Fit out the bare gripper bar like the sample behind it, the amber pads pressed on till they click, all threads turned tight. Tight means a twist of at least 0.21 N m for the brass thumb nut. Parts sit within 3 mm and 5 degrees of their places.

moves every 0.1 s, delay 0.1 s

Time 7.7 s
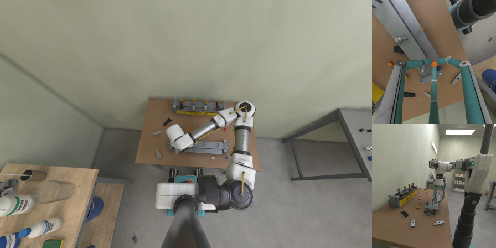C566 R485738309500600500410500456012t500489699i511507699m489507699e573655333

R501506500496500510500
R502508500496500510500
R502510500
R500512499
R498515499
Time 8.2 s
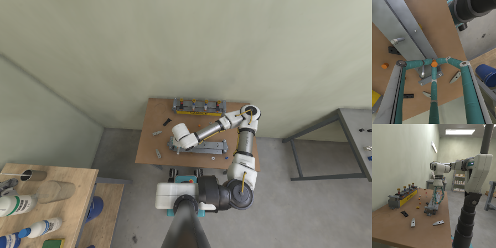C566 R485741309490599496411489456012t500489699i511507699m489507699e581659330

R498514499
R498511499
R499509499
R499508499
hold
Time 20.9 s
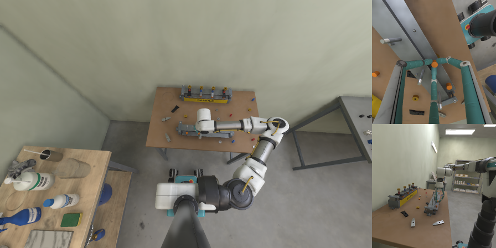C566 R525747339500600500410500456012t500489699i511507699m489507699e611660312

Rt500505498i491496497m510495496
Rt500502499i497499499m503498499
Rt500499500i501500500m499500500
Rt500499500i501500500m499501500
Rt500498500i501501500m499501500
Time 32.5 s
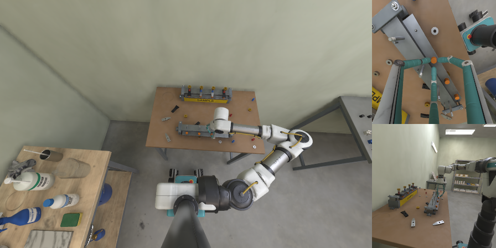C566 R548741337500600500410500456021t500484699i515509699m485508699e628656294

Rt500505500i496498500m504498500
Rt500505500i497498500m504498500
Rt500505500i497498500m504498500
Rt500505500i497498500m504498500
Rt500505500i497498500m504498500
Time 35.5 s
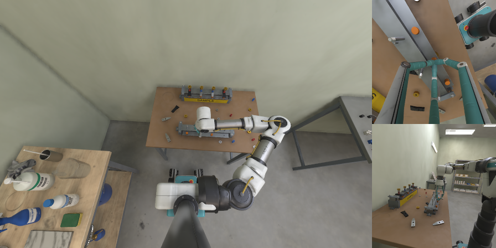C566 R525742338501600500410501456000t500497699i505504699m496504699e611657312

R499508499
R499510499i495497498m505496498
R500514499t500508497i490494496m510493496
R500517498t500512495i486492494m514491494
R500517498
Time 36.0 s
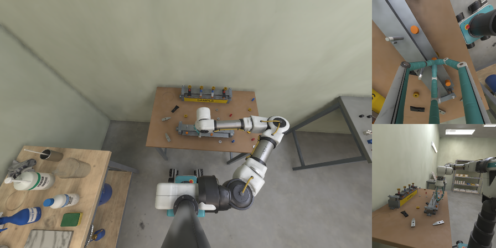C566 R524744340500600501410501456000t500497699i505504699m496504699e611658314

Rt500512496i486491494m514490494
Ri486491495
hold
hold
R500502498
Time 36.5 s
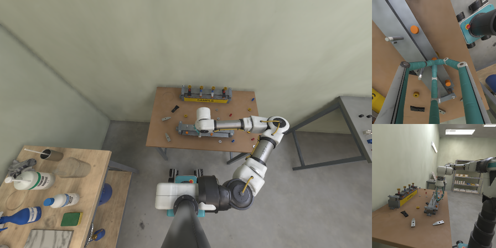C565 R524744341500600502410501456000t500497698i505504698m496504698e611659314

R497490497
R484485494
R468483491e481491516
R456488492e468493524
R453495497
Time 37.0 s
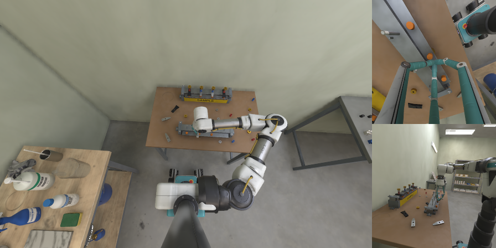C566 R518740338500600500410500456000t500497699i505503699m496504699e607657315

R466499500
hold
R494499499
Rt500511496i487492494m513491494
Rt500505498i495497498m505496498
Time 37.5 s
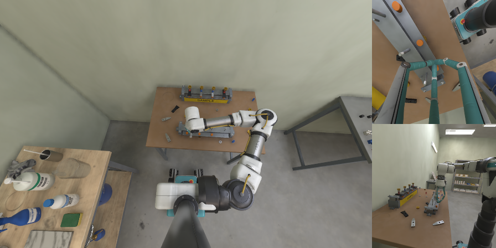C566 R508740337501600500410501456000t500497699i505503699m496504699e598656322

hold
R496499499t500505498i496497498
R491499499i495497498
R487500501t500505498m505496498
R485501503
R484503505
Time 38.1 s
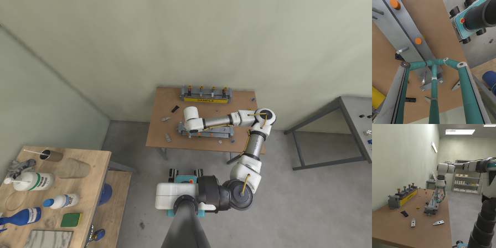C566 R506740337500600500410500456000t500496699i506504699m495504699e595657323

R484505507
R488506507i495497498
R493507504t500504499
R497507501m505497498
R499506499
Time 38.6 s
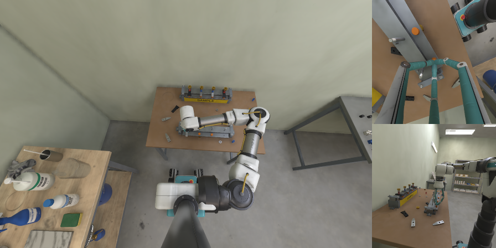C566 R501742340500600500410500456000t500496699i506504699m495504700e590658326

R499507499
R499509499t500505498m506496498
R499513499t500509496i489494495m511493495
R500517499t500512495i486492494m514491494
R500517499499500500500t500512496
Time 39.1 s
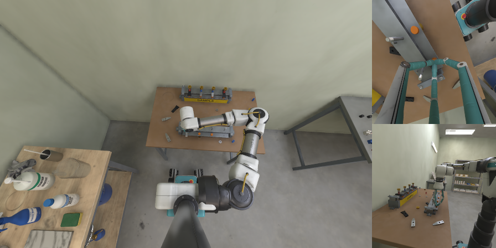C566 R501744341500600501410501456000t500496699i506503699m496504699e590660327

Ri486492495
Rt500512497m514490495
R500517498
hold
hold
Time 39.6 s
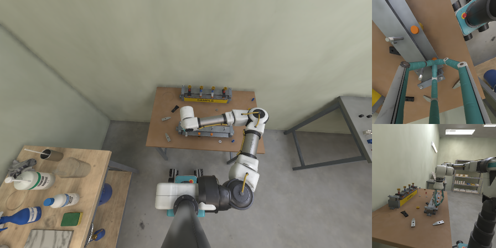C565 R500744342500600501410500456000t500497698i505504698m496504698e590660328

R499507498t500509497i488493496m511491496
R499495498t500486503i509505502m491503502
R499481498t500454505i541523504m459522504
R500465498t500432501i557533501m441533501
R500452497t500448497i546527498m452527498e505470498
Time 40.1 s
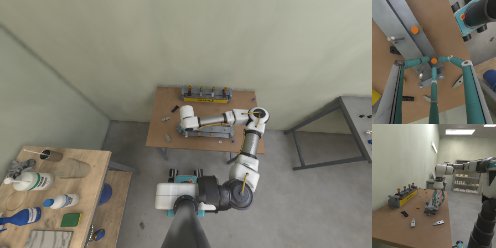C566 R501741340500600500410500456056t500464703i530517703m471517703e590659326

R500450498t500475496
R499463498
hold
R499493498i501500500
hold
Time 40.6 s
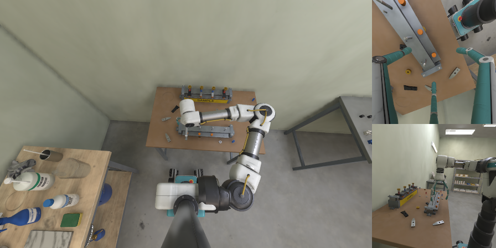C566 R501726340500600500410500456135t500426699i563537699m436537699e591649326

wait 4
R499500500
hold
hold
hold
B499500500
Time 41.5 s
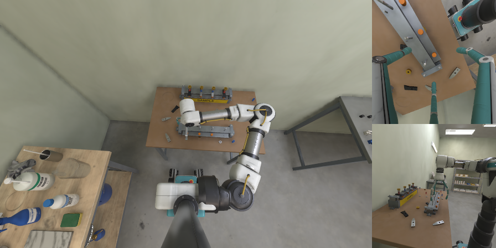C566 R501726340500600500410500456135t500426699i564537699m436537699e591649326

B492502500
B479506500
B465509500
B453512500
B446514500
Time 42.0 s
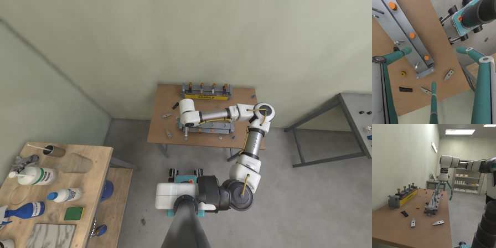C566 R500726340500600500410500456135t500426699i564537699m436537699e590649327

B444514500
B447513500
B454511500
B466508500
B480504500
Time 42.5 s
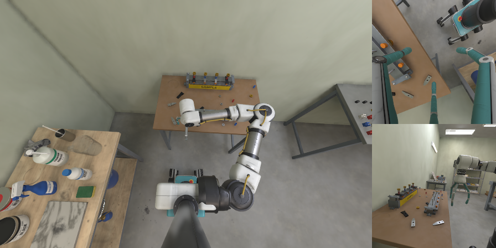C566 R501726341500600500410500456135t500426699i564537699m436537699e592649329

hold
hold
hold
hold
hold
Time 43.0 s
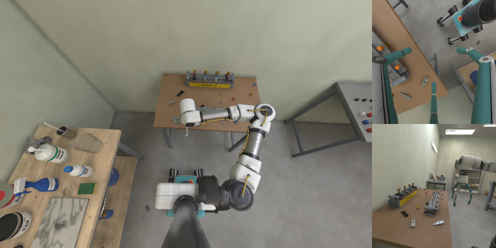C566 R501726340500600500410500456135t500426699i564537699m436537699e592649325

hold
hold
hold
hold
R509501503503503505500
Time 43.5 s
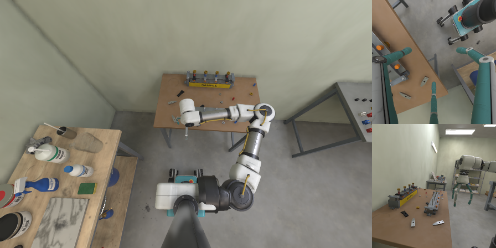C566 R501726340500600500410500456135t500426699i564537699m436537699e591649326

R520503507506507511500
R533506512509511518500
R543507515511513523500
R549509518511515527500
R553511520511516530500
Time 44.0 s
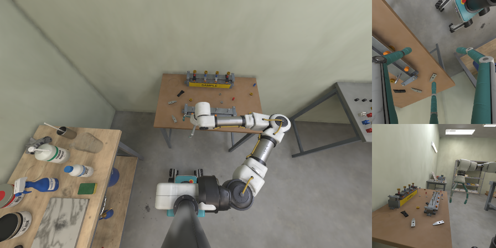C566 R511728346480597511407484467135t500426699i564537699m436537699e610655314

R555512521511516532500
R555512521510516533500
R555513521509515533500
R554513521507514533500
R547511520506512529500
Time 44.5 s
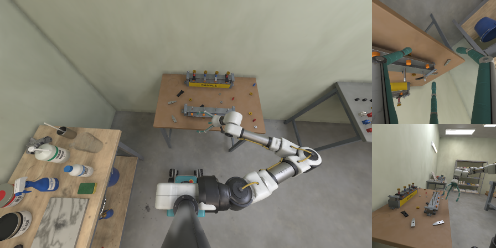C566 R530733357443576532418445483135t500426699i564537699m436537699e637664275

R538508518505510525500
R531507515504507521500
R527507513503506519500
R522507509505505517500
R517507505507504517500e500514492
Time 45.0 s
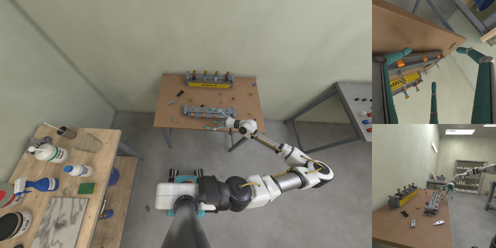C566 R545735364425550544440421488135t500426699i564537699m436537699e641663259

R514506503509503517500e499521492
R510504502509502515500e498525492
R506502501509502512500e497527491
R503501500508501509500e496530488
R503502498507501508500e495533485
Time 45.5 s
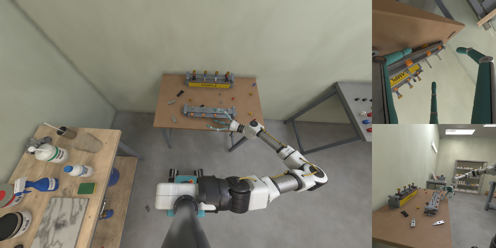C566 R550737366419528552457412480135t500426699i564537699m436537699e641671256

R503503498506501507500e494535483
R505505498506501508500e491539483
R505505498508501509500e488543481
R505505498507502508500e488538483
R503503498e491526488
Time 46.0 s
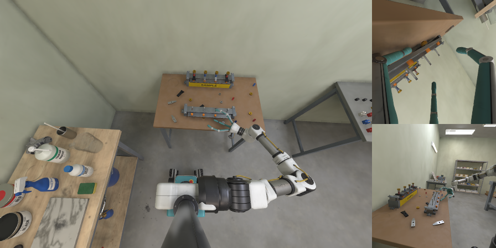C566 R552738366417513554467410472135t500426699i564537699m436537699e638685250

Re495513494
R499499499501500501500
R499499499
hold
hold
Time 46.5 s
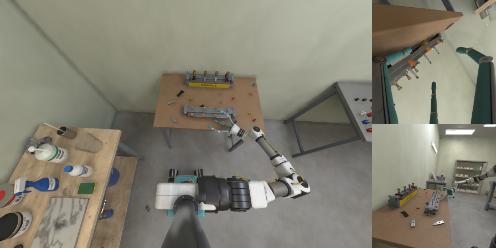C566 R553739366417509556470410469135t500426699i564537699m436537699e636692247

R491499504
R484499509e493515505
R478498513e490521506
R477498514e488523507
R477498514e487523507
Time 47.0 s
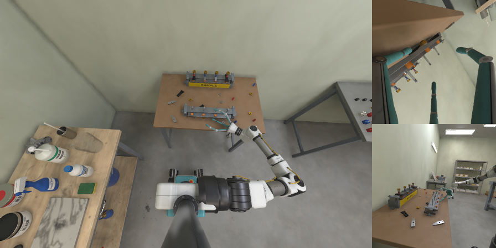C566 R548739369417508556470410469135t500426699i564537699m436537699e634695248

R477498514e487522508
R477499515e486521509
R477498515e486520510
R477499513e488516511
R479498512e491512512
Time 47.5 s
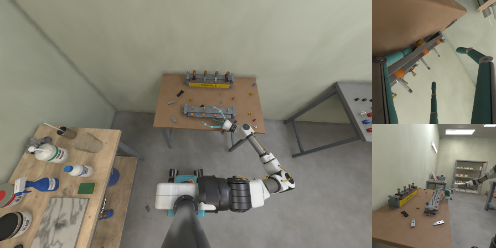C566 R539739376417508555470410469135t500426699i564537699m436537699e629704252

R485499508
R491498503
R492499495
R491498489
R488499485
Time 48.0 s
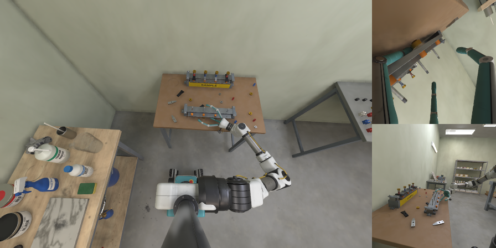C566 R534738377417508556470410469135t500426699i564537699m436537699e626707255

R487499484
R486499484
R485498484
R486499484
R487499485
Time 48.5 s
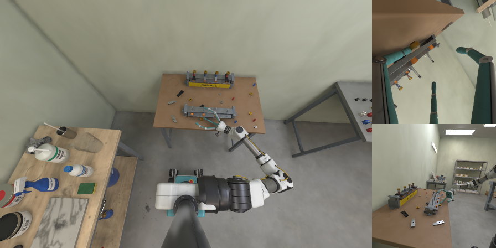C566 R529738371417509556470410469135t500426699i564537699m436537699e628706252

R490499489
R495498493
R502493495
R508487495
R509481495e510484495
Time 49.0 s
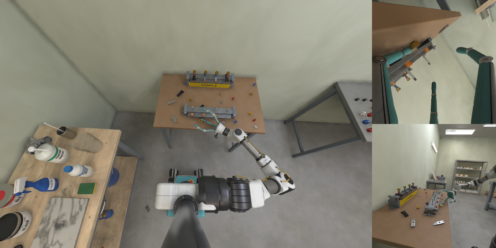C566 R527737368417509556470410469135t500426699i564537699m436537699e629705250

R507479496
R503483498
hold
hold
hold
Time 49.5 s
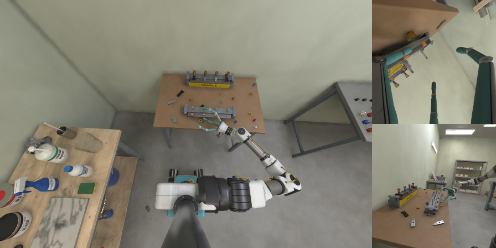C566 R530732367417509556470410469135t500426699i564537699m436537699e632699249

hold
R498499499
hold
hold
R498498499
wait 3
R500508500
R501516502
R498520504
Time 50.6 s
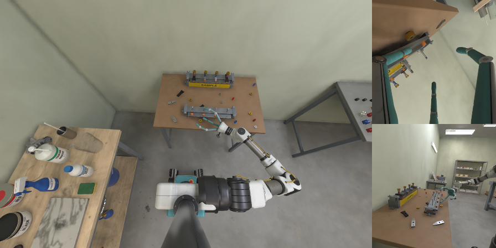C566 R530732367417509556470410469135t500426699i564537699m436537699e632700249

R493516507
R486510510
R480504513
R478500514
R479499513
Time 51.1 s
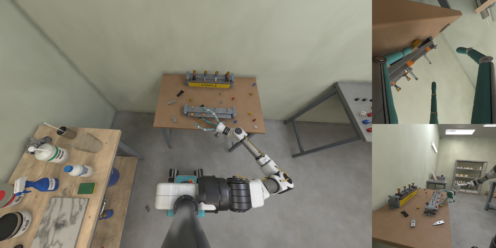C566 R526738370417508556470410469135t500426699i564537699m436537699e627706252

R485498508
R491499503
R495499495e502496500
R495498488e504495495
R495498484
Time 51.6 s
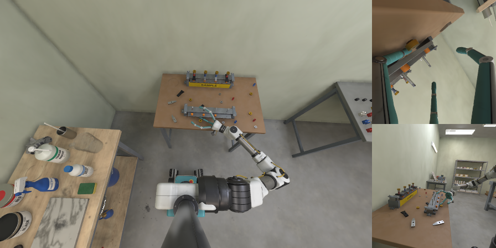C566 R521739373417508556470410469135t500426699i564537699m436537699e626708257

R494499483
R495499488
R498498493
R503493496
R507487496
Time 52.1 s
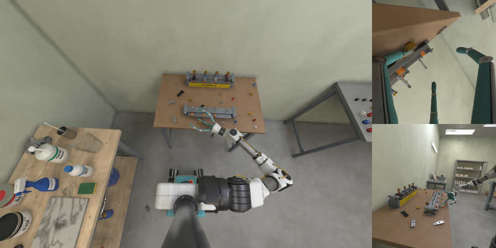C566 R520739368417509556470410469135t500426699i564537699m436537699e628706254

R508481496
R505479496
R502484497
R500490498
hold
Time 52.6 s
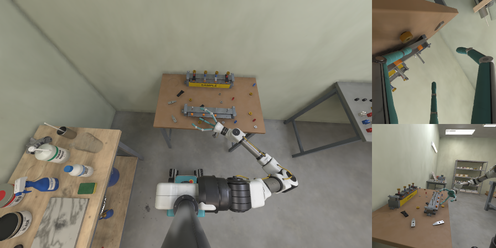C566 R523732367417509556470410469135t500426699i564537699m436537699e631701253

hold
hold
R498490499
R498482500
R498474500
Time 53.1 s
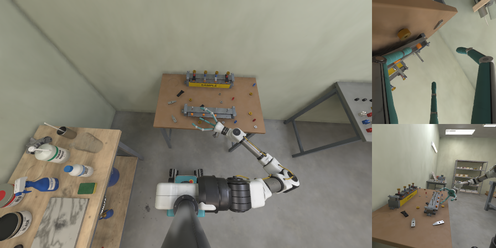C566 R523730367417509556470410469135t500426699i564537699m436537699e631700253

R498472500
R498473499
R499477499
R498484499
hold
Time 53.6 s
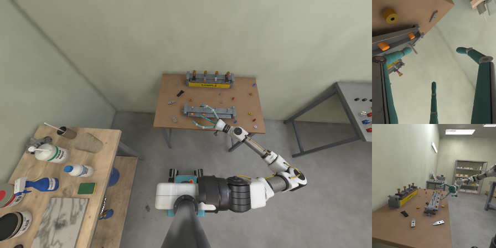C566 R523720367417509556470410469135t500426699i564537699m436537699e635692255

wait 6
R498498500
hold
hold
hold
hold
R497498499e500499501
R494497499500499499500
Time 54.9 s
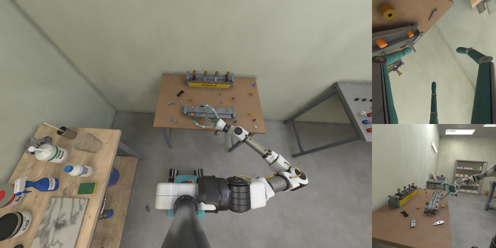C566 R523719367417509556470410469135t500426699i564537699m436537699e635690255

R491496498501497499500
R486495497502495499500
R482495495502493499500
R478493495503491498500
R474492494503489497500e494505516
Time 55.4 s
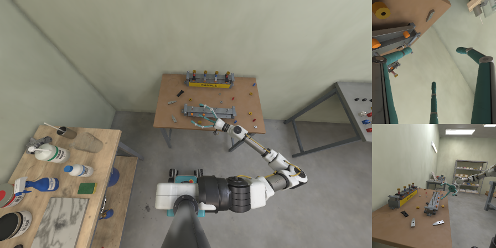C566 R519718366415508552471410466135t500426699i564537699m436537699e635690258

R471491492504487496500e493503520
R468491490504485495500e492503523
R466491488505483494500e491502526
R465491486505482493500e490501529
R464492484506480491500e489498532
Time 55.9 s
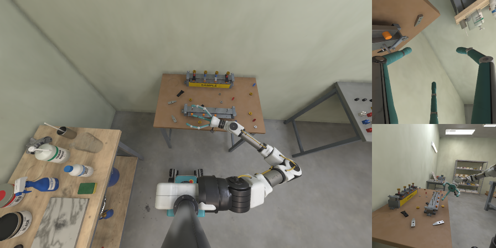C566 R507715362407511535473414456135t500426699i564537699m436537699e632692267

R465494483507479489500e488494535
R467496483508479487500e487490537
R471498483508479485500e486486538
R475500483508478483500e486482539
R480502484508478481500e485478540
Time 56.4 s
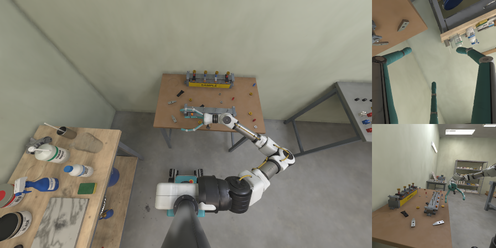C566 R493714353403524508476423440135t500426699i564537699m436537699e627689282

R485504486509479479500e484473540
R492505490510480477500e484468538
R499506493510481475500e484463536
R505505497510482474500e483461534
R512504502510484473500e483458531
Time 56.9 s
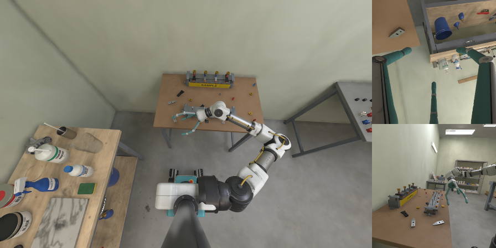C566 R488718346416552485476440424135t500426699i564537699m436537699e620677299

R518502507511486472500e482456528
R523500510511488472500e484454523
R527496514511490472500e485455519
R530493517511492473500e484455516
R532489519511493474500e486456512
